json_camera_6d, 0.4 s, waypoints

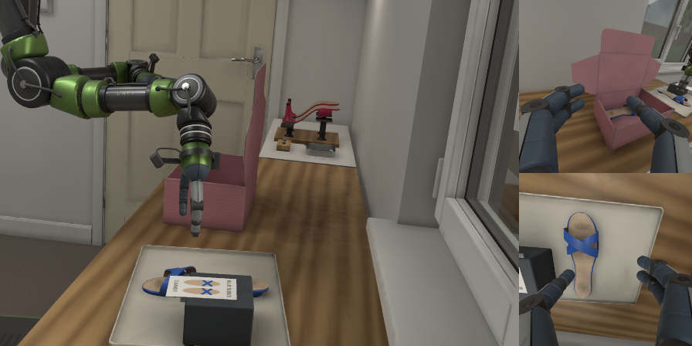R -131 88 1224, -9 96 28, -22 -29 93, 89, tips 0 -53 145, 12 52 147, -12 53 147. L -227 -235 1812, 86 29 -43, -49 19 -85, 59, tips 0 39 145, 12 -38 146, -12 -38 146. Base. Camera 555, 9 -96 -27
{"right": {"position": [-0.131, 0.088, 1.224], "rotation": [-0.972, -0.020, -0.235, -0.219, -0.294, 0.930], "gripper": 0.089, "thumb": [0.000, -0.053, 0.145], "index": [0.012, 0.052, 0.147], "middle": [-0.012, 0.053, 0.147]}, "left": {"position": [-0.227, -0.235, 1.812], "rotation": [0.161, -0.938, -0.306, -0.489, 0.194, -0.850], "gripper": 0.059, "thumb": [0.000, 0.039, 0.145], "index": [0.012, -0.038, 0.146], "middle": [-0.012, -0.038, 0.146]}, "base": [0.000, 0.000, 0.000]}

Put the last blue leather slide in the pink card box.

{"right": {"position": [-0.127, 0.115, 1.167], "rotation": [-0.996, -0.069, -0.065, -0.043, -0.279, 0.959], "gripper": 0.090, "thumb": [0.000, -0.054, 0.145], "index": [0.012, 0.053, 0.147], "middle": [-0.012, 0.053, 0.147]}, "left": {"position": [-0.227, -0.235, 1.811], "rotation": [0.161, -0.938, -0.306, -0.489, 0.194, -0.850], "gripper": 0.059, "thumb": [0.000, 0.039, 0.145], "index": [0.012, -0.038, 0.147], "middle": [-0.012, -0.038, 0.147]}, "base": [0.000, 0.000, 0.000]}
